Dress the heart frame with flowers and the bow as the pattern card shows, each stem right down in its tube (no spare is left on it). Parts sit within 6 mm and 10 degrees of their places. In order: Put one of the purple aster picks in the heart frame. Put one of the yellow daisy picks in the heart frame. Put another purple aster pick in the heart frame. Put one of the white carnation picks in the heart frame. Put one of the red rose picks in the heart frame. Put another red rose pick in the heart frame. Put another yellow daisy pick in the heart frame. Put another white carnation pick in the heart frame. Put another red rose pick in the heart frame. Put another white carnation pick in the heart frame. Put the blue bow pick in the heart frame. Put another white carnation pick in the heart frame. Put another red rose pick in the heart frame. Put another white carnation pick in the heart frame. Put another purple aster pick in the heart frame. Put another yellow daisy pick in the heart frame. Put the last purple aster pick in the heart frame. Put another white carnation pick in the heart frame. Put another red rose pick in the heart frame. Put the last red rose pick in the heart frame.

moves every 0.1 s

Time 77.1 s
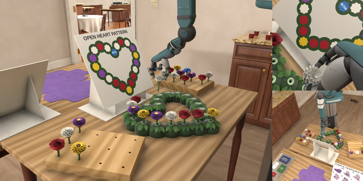C522 R524587506500600500411500546027t515517624i516573625m507544565e554446496

R464508459500488500500
R466509461500489501500
R474509469500492501500
R483507479500495500500
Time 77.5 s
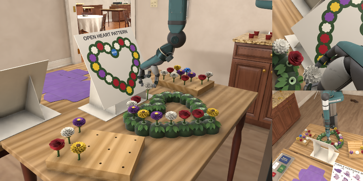C522 R512591492500600500405500532027t515517624i516573625m507544565e548450484

R493504489500497500500
R498501496
hold
hold
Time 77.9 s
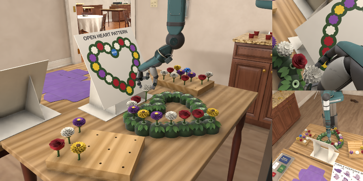C522 R511592490500600500405500530027t515517624i516573625m507544565e547451482

R501505498499500500500
R503511497
R502517498
R500521499
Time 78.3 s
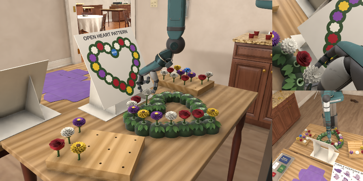C522 R511597489500600500405500530027t515517624i516573625m507544565e546456482

R500520500
R500516501
R500509501
hold
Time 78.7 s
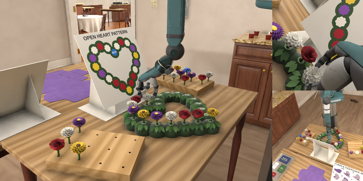C522 R511603489500600500405500530027t515517624i516573625m507544565e546462482

hold
R500501500t501504500i500495500
Rt500501500i500498500
R500500500t500499500i500501500
R500497500t500497500i500503500
R500489500t500495500i500505500
